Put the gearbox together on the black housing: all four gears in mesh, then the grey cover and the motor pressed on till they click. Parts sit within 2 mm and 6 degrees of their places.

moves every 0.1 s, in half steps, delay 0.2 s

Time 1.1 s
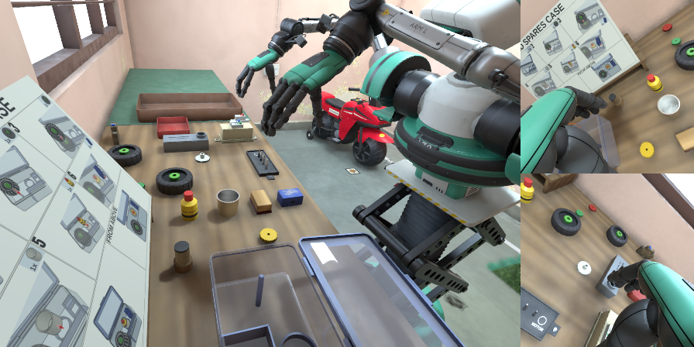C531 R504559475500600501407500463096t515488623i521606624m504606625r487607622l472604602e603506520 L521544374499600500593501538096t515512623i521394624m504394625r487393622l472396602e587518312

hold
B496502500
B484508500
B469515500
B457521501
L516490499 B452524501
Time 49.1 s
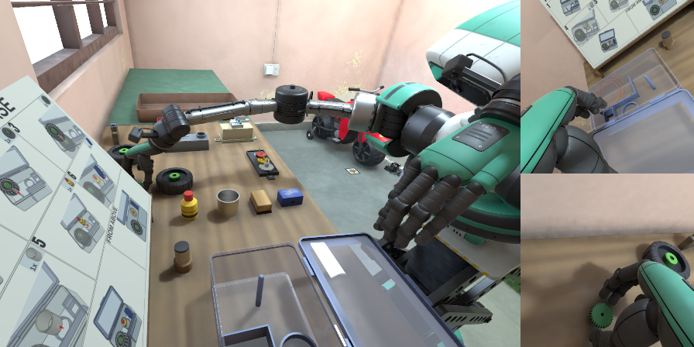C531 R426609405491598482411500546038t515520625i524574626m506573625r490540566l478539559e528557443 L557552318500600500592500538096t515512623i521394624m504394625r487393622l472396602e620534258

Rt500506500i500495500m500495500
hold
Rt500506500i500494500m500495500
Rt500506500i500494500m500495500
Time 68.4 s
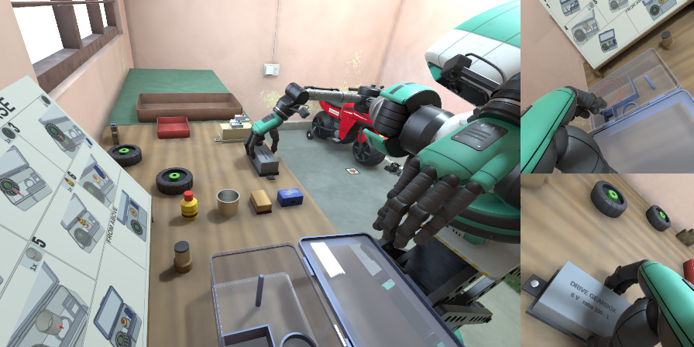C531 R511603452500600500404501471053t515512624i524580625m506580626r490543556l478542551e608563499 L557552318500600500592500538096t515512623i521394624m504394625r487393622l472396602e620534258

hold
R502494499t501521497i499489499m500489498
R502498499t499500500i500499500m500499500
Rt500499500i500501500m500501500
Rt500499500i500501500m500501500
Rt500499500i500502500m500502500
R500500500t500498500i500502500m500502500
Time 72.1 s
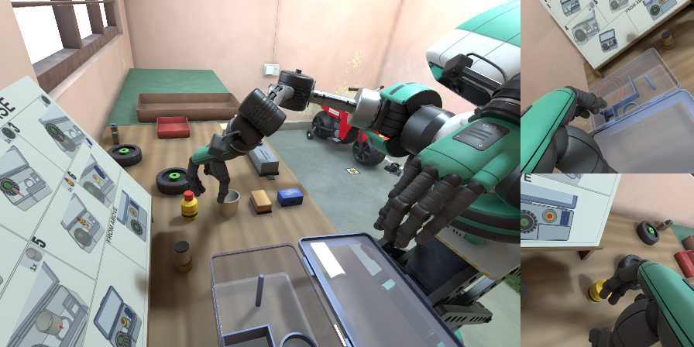C531 R478586362501600500415501553039t515520625i523573625m506574625r490540566l479539560e527545429 L557552318500600500592500538096t515512623i521394624m504394625r487393622l472396602e620534258

R469520411498522501500e524510371
R478524436498516501500
R488516467499510503500
R495506489
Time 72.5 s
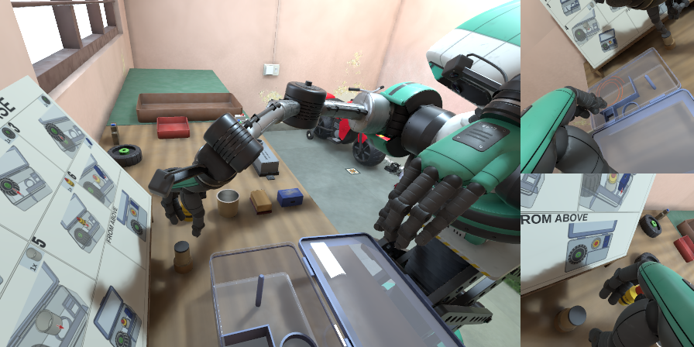C531 R471589343501600500425501567039t515520625i523573625m506574625r490540566l479539560e531546402 L557552318500600500592500538096t515512623i521394624m504394625r487393622l472396602e620534258

hold
hold
hold
R497522502
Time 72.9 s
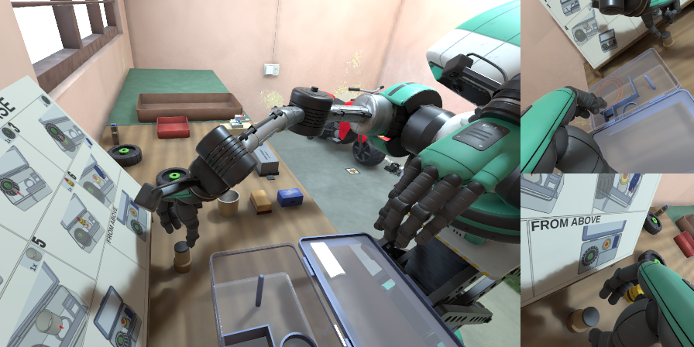C531 R471590342500600500427500568039t515520625i523573625m506574625r490540566l479539560e532547399 L557552318500600500592500538096t515512623i521394624m504394625r487393622l472396602e620534258

R495544503
R495556503
R498546501
R500528500
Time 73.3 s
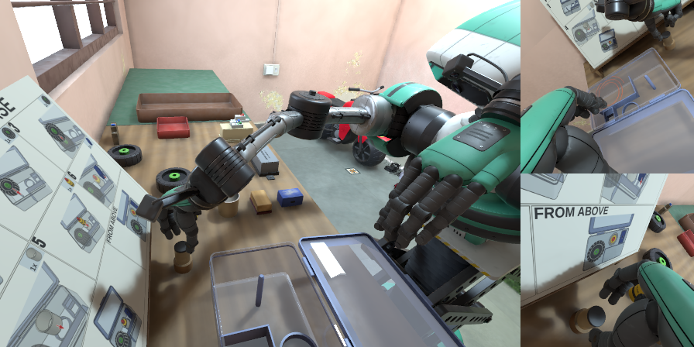C531 R470597342500600500427500568039t515520625i523573625m506574625r490540566l479539560e531550399 L557552318500600500592500538096t515512623i521394624m504394625r487393622l472396602e620534258

hold
hold
hold
Rt500506500i500495500m500495500
hold
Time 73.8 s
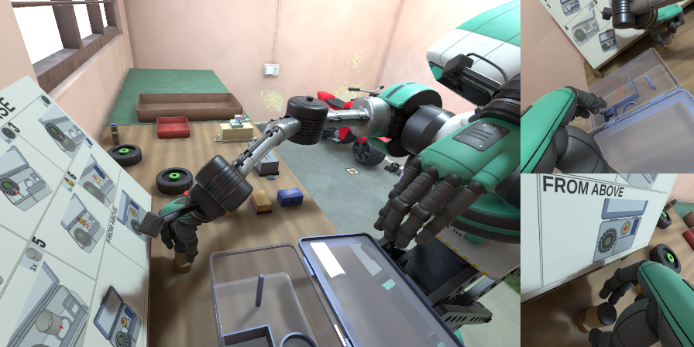C531 R470601342500600500426500568039t515520625i523573625m506574625r490540566l479539560e531552400 L557552318500600500592500538096t515512623i521394624m504394625r487393622l472396602e620534258

Rt500506500i500495500m500495500
Rt500505500i500495500m500495500
Rt500505500i500495500m500495500
Rt500505500i500495500m500495500
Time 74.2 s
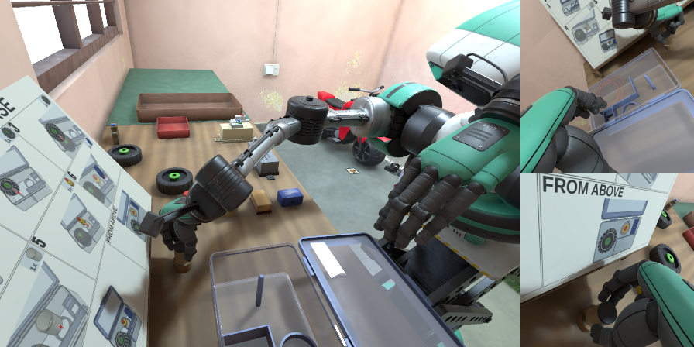C531 R470601342500600500426500568026t515526625i523567625m506567625r490540566l479539560e531552400 L557552318500600500592500538096t515512623i521394624m504394625r487393622l472396602e620534258

Rt500504499i500498500m500499500
Rt501512496i499495498m500496498r500500498l500500498
Rt501520493i499492497m499492496r500500497l501500497
Rt502522493i499490497m499490496r500500497
Ri498489497r500500497l501501497
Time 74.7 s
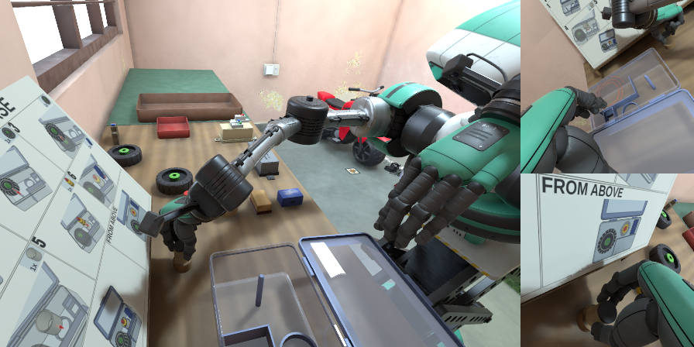C531 R470601342500600500427500568021t516529624i524565625m507565625r490540565l478539559e531552400 L557552318500600500592500538096t515512623i521394624m504394625r487393622l472396602e620534258

Ri498489497m500490496r500500497
Rr500500497l500500498
Rr500500497l500500498
hold
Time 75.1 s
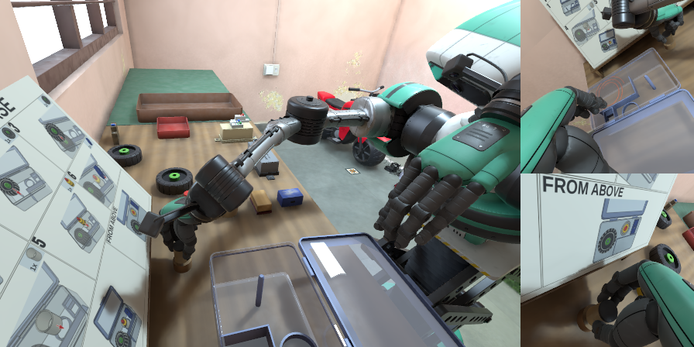C531 R470601342500600500426500568020t516530624i524565625m506565625r490540561l479540555e531552400 L557552318500600500592500538096t515512623i521394624m504394625r487393622l472396602e620534258

R500494500r500501497l500501498
R502468503500498500500
R504440510500496500500
R511428540500488500500r500501499l500501498e483460563
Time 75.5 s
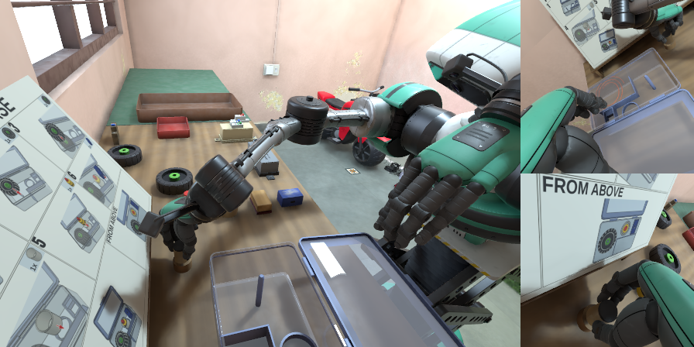C531 R470600342500600500426500568020t515530624i524565625m506565625r490541558l478541553e531552400 L557552318500600500592500538096t515512623i521394624m504394625r487393622l472396602e620534258

R522436571500478500500
R529452600500472500500
R533468607499468498500t501520493r500501499
R534478609501468497500
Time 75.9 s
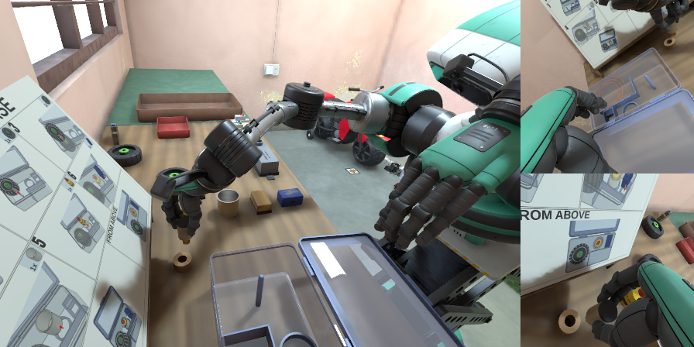C531 R473587351499600500420499560020t515530624i524565625m506565625r490542557l478542551e527545419 L557552318500600500592500538096t515512623i521394624m504394625r487393622l472396602e620534258

R533484607502466499500e518498643
R534488609502466499500e531498637
R533490612502466499500
R535490611499468498500
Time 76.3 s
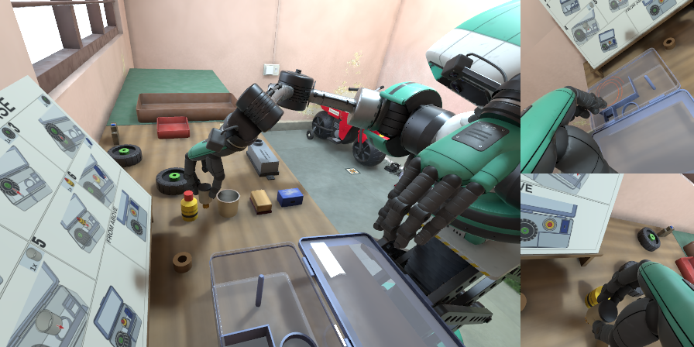C531 R479583373499600500408499540020t515530624i524565625m506565625r490543556l478542551e530545447 L557552318500600500592500538096t515512623i521394624m504394625r487393622l472396602e620534258

R532494610499468498500
R533496607502468499500
R533496607502466499500
R534494609500466500500
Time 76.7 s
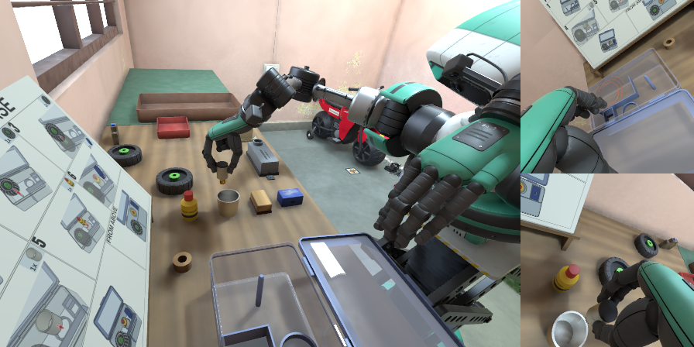C531 R486582395499600499402500518020t515530624i524565625m506565625r490543556l478542551e543548473 L557552318500600500592500538096t515512623i521394624m504394625r487393622l472396602e620534258

R532494610500468500500
R532494610500468500500
R533494607500468500500
R533494607500466500500e615528550
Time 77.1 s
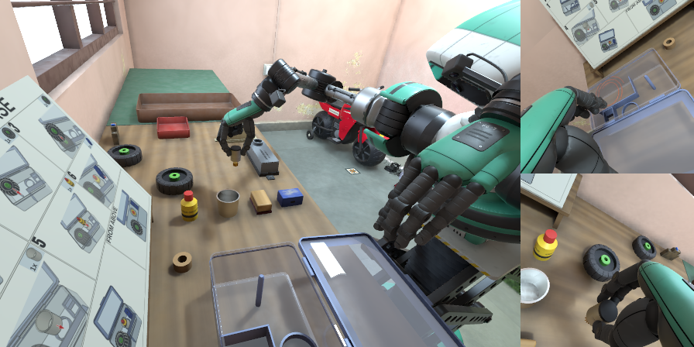C531 R493581417499600500400499495020t515530624i524565625m506565625r490543556l478542551e564553491 L557552318500600500592500538096t515512623i521394624m504394625r487393622l472396602e620534258

R531496608502466499500e605534535
R531498608499466498500
R531500608500466500500
R531504608500468500500
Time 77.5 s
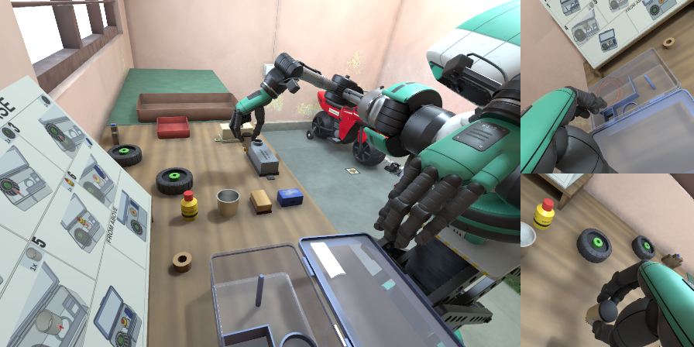C531 R499580438500600500404500472020t515530624i524565625m506565625r490543556l478542551e586559499 L557552318500600500592500538096t515512623i521394624m504394625r487393622l472396602e620534258

R531506604502468499500
R525512584502474499500
R518518557500482500500
R509514532500490500500
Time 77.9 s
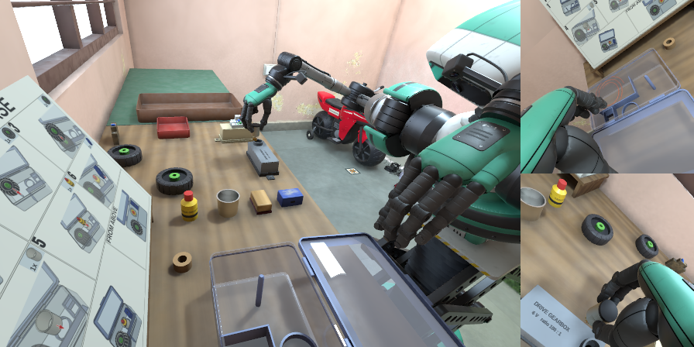C531 R506581459500600500412500452020t515530624i524565625m506565625r490543556l478542551e600563499 L557552318500600500592500538096t515512623i521394624m504394625r487393622l472396602e620534258

R504506514e502510499
hold
hold
R502500499502500499500
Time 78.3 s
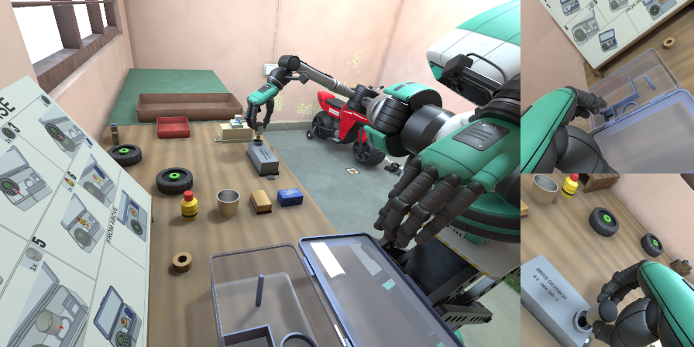C531 R507584465500600499416500446020t515530624i524565625m506565625r490543556l478542551e602565499 L557552318500600500592500538096t515512623i521394624m504394625r487393622l472396602e620533258

hold
hold
R499512498502500496500
R497524499505500492500
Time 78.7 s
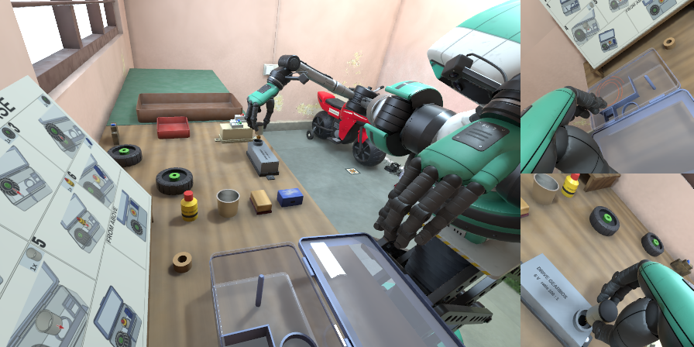C531 R507584465500600500416500446020t515530624i524565625m506565625r490543556l478542551e602565499 L557552318500600500592500538096t515512623i521394624m504394625r487393622l472396602e620534258

R496530498506500491500
R496526498505500492500
R499518498t502520494i498488496m500489496
R500510500
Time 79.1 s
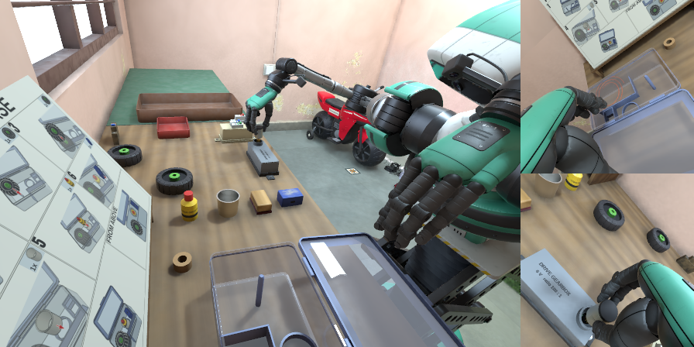C531 R507588465505600503416506446020t515530624i524565625m506565625r490543556l478542551e600563499 L557552318500600500592500538096t515512623i521394624m504394625r487393622l472396602e620534258

R500504500
R499502498
R499500498499500503500
R500500500497500507500
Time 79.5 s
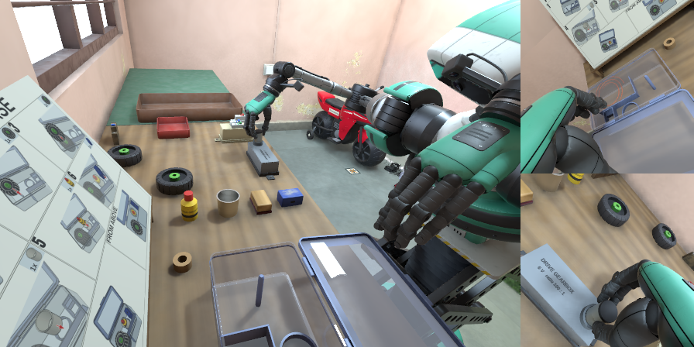C531 R507591465506600503416507446020t515529624i523564625m507564625r490543556l478542551e600563499 L557552318500600500592500538096t515512623i521394624m504394625r487393622l472396602e620534258

R504500502493500512500
R507502503491500513500
R504504502494500509500
R501504502
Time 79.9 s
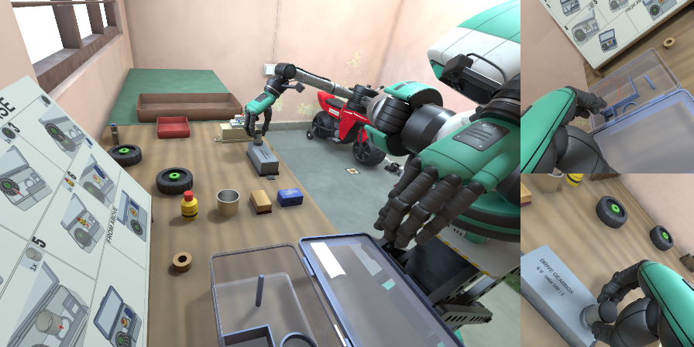C531 R507591465501600501416501446020t515529624i523564625m507564625r490543556l478542551e604565499 L557552318500600500592500538096t515512623i521394624m504394625r487393622l472396602e620534258

hold
hold
hold
R500504500t504531488i498485495m499486494
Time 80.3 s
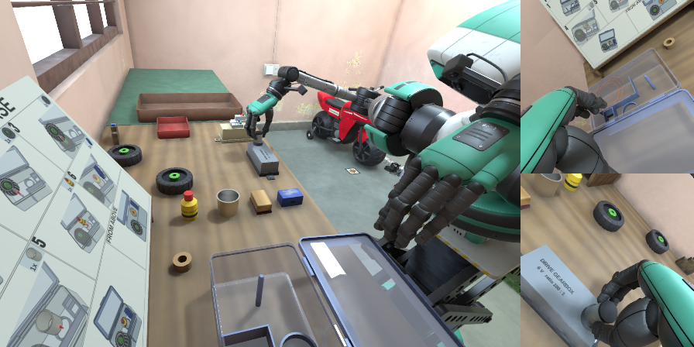C531 R507592465499600499416498446020t515529624i523564625m507564625r490543556l478542551e606565499 L557552318500600500592500538096t515512623i521394624m504394625r487393622l472396602e620534258

R500508500t505536484i498482493m499483492
R500514500t505537484i497481493m499482492
R500516500
R500518500
R500522500
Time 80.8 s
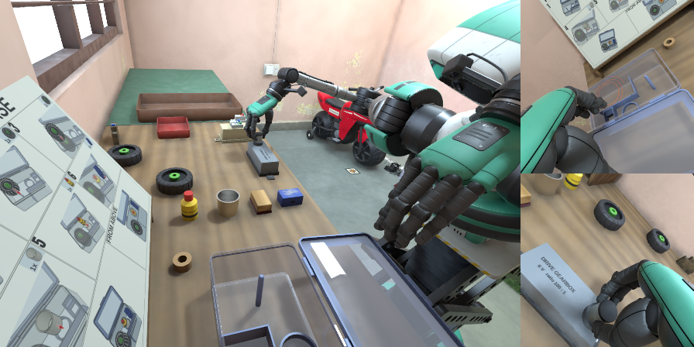C531 R507593465498600499416498446019t516530624i524564625m507564625r490543556l478542551e606565499 L557552318500600500592500538096t515512623i521394624m504394625r487393622l472396602e620533258

R498524501
R498524501t504537482m499483492
hold
hold
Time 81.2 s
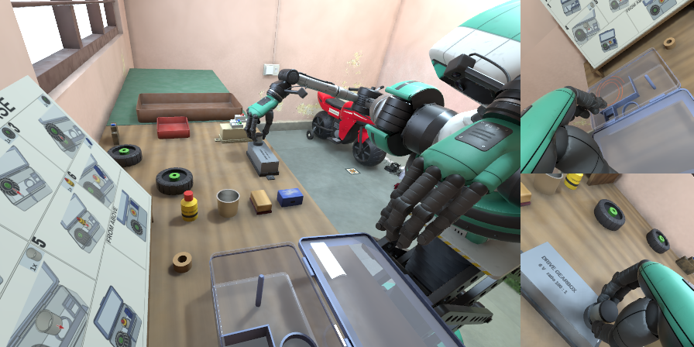C531 R507594465498600499416497446019t516530624i523564625m507564625r490543556l478542551e606565499 L557552318500600500592500538096t515512623i521394624m504394625r487393622l472396602e620534258

R498514501e499508498
R498506501
R498500501
R500494500
R500494500
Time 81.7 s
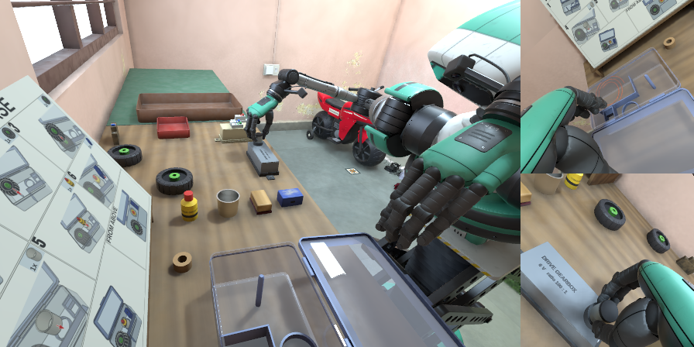C531 R507594465498600499416498446019t516530624i523564625m507564625r490543556l478542551e606566499 L557553318500600500592500538096t515512623i521394624m504394625r487393622l472396602e620534258

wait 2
R498498501t503529489i499486495m499487494
Rt501510498i500495499m500495499
R500500500t500499500i499501500m500501500
R500500500i499502500m500501500
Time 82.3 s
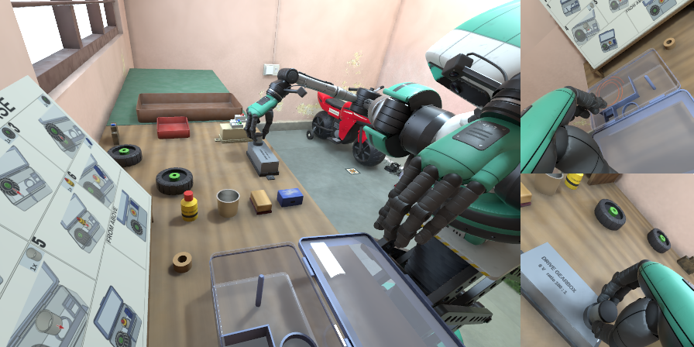C531 R507593465499600499416498446020t516529624i524564625m506564625r490543556l478542551e606566499 L557552318500600500592500538096t515512623i521394624m504394625r487393622l472396602e620534258

Rt500499500i499502500m500502500
R500496500t500499500i500502500m500502500
R500470500t499495500i500505500m500506500r500499501l500499501
R500438500t499490500i500509500m500509500r500497503
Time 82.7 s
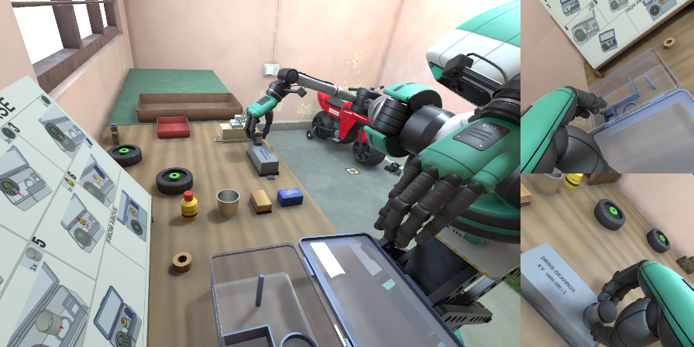C531 R507593465499600499416498446026t516526624i523567625m507566625r490543556l478542551e606566499 L557552318500600500592500538096t515512623i521394624m504394625r487393622l472396602e620534258

R502410499t499492500i500506500m500507500r500498506l501498505e466492503
R502402499t500496500l501499504e461490501
R500410500r500500503e462488500
R503434501t500501500i501501500r500500502l500500502
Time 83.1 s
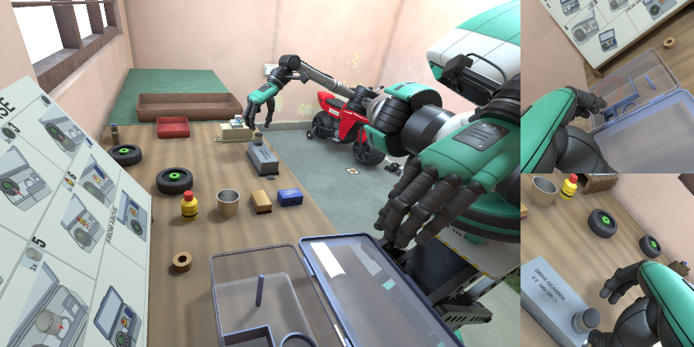C531 R507577465498600499416498446042t515518624i523574625m507575625r490540561l479540555e601564499 L557552318500600500592500538096t515512623i521394624m504394625r487393622l472396602e620533258

R500464500r500500502
Rr500500502l500500502
Rr500500502l500500502
R503500501r500500502
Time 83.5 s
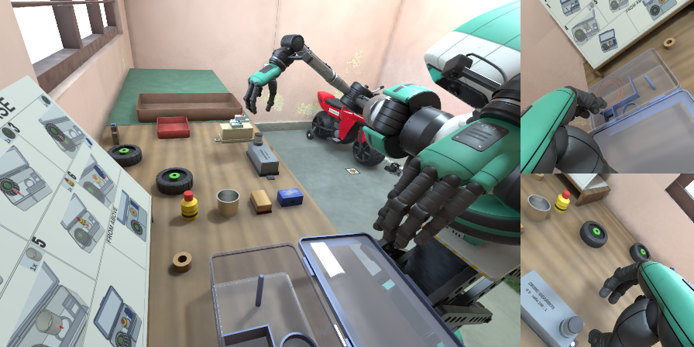C531 R507568465499600499416498446042t515519624i524575625m507575625r490540564l478540557e596563499 L557552318500600500592500538096t515512623i521394624m504394625r487393622l472396602e620534258

Rl500500502
hold
hold
hold
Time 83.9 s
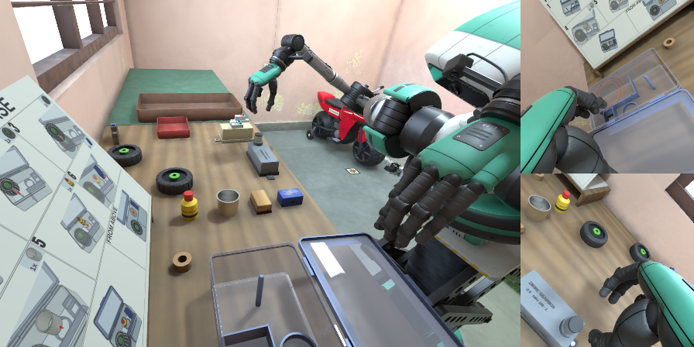C531 R507568465499600499416498446042t515519624i524575625m507575625r490540566l478540559e597563499 L557552318500600500592500538096t515512623i521394624m504394625r487393622l472396602e620534258

hold
hold
hold
hold
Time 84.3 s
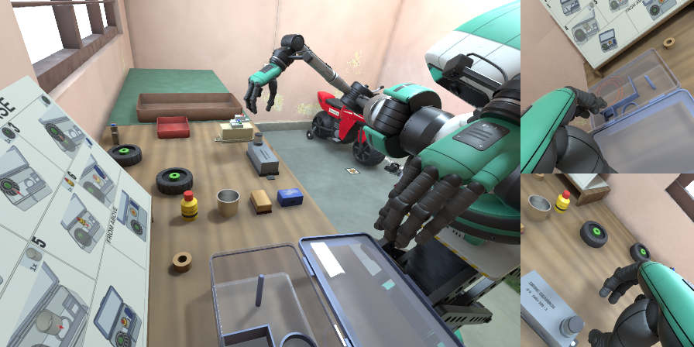C531 R507568465499600499416498446042t515519624i524575625m507575625r490540566l478540560e597563499 L557552318500600500592500538096t515512623i521394624m504394625r487393622l472396602e620534258

hold
hold
hold
hold
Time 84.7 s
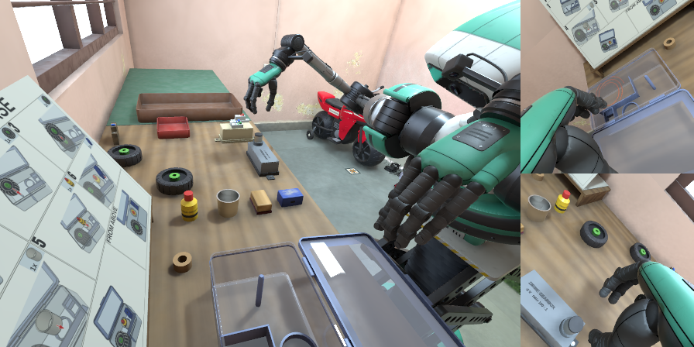C531 R507568465499600499416498446042t515519624i524575625m507575625r490540566l478540560e597563499 L557552318500600500592500538096t515512623i521394624m504394625r487393622l472396602e620534258

done
